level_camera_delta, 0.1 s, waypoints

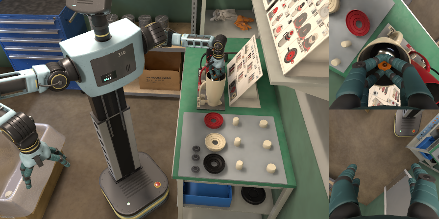R -424 792 494, 0 100 0, 81 0 58, 112, tips 19 -66 131, 19 66 131, -19 66 131, -19 -66 131. L 254 1049 1262, 0 100 0, -56 0 83, 0, tips 20 4 131, 19 -5 131, -19 -6 131, -19 9 131. Base. Camera 1284, -3 72 69, 100 4 0

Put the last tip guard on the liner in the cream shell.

R500500500 L500492500500501500524t499516500i500485500m500486500r500512500 B500500500
